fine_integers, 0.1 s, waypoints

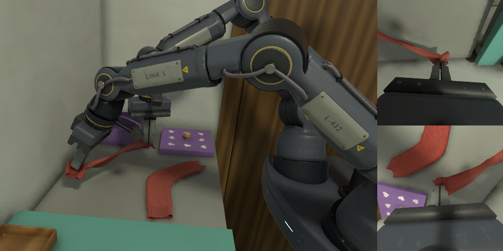R 514 -204 85, 1 0 -100, 96 27 1, 3. L 674 -54 88, 40 -14 -90, 32 95 0, 4. Base. Camera 528 574 445, -15 -92 -37, -99 13 10
51381,-20429,8547,18987,24962,52,282,67415,-5408,8799,4398,26686,-968,362,0,0,0

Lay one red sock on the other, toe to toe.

47976,-20434,9594,18433,25393,51,0,61832,-4183,9822,3873,26788,-832,674,6,-36,2
